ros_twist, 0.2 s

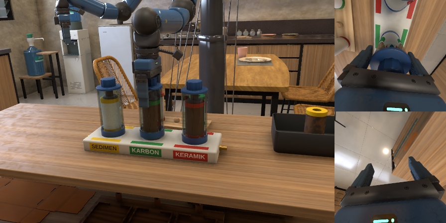R 620 -150 294, 0 0 -100, 0 100 0, 94. L 460 610 164, 0 0 -100, 65 76 0, 90. Base. Camera 732 1419 409, -35 -88 -32, -92 39 -4

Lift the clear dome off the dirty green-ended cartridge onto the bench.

right_twist: {linear: {x: 0.000, y: 0.000, z: 0.000}, angular: {x: 0.00, y: 0.00, z: 0.00}}
right_gripper: {position: 0.094}
left_twist: {linear: {x: 0.000, y: 0.000, z: 0.000}, angular: {x: 0.00, y: 0.00, z: 0.00}}
left_gripper: {position: 0.050}
cmd_vel: {linear: {x: 0.000, y: 0.000}, angular: {z: 0.00}}
